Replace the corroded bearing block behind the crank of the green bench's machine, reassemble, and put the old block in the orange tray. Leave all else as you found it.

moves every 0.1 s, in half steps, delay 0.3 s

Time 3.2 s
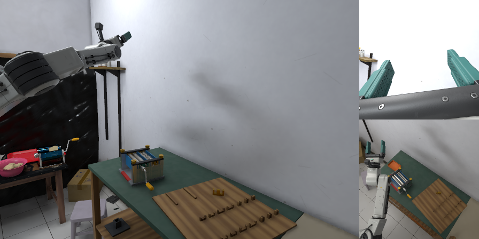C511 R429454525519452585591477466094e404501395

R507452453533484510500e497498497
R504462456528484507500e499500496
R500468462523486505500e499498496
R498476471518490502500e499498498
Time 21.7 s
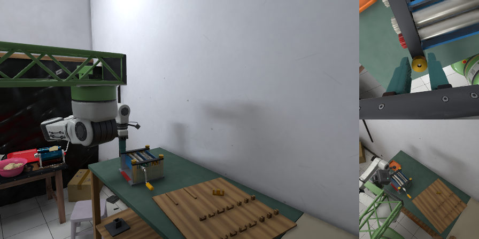C511 R423609543500600500527500404031e360564491

R500500500500606500500e496484499
R500500500500606500500
R500498500500606500500
R500498500500606500500e498486501
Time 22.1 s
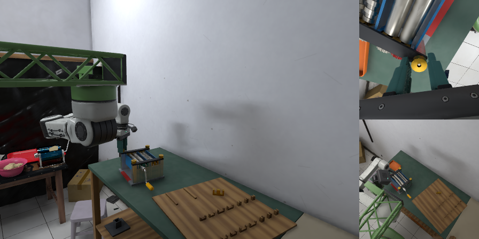C511 R423609542500600500452500412031e359561492

R500500500500608500500
R500500500500608500500
R500500500500606500500e498486501
R499498498500606500500
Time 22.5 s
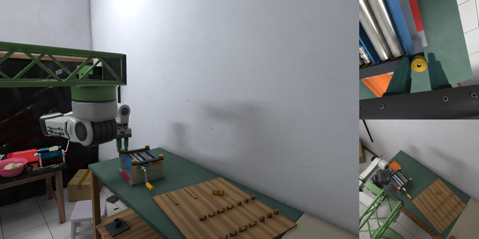C511 R423609543500600500404500472031e359558492

R500498500500606500500
R500500500500606500500e497492499
R500500500502606499500
R500498500502606499500
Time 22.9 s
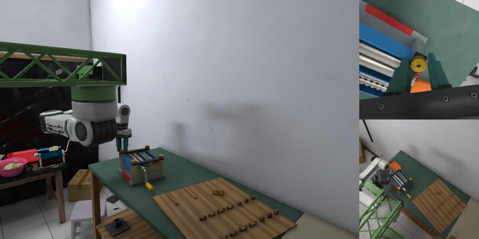C511 R423609542500600500413500549031e359556492

R500500500500606500500e501490502
R500500500500608500500
R500500500500608500500
R500498500502606499500e500490500
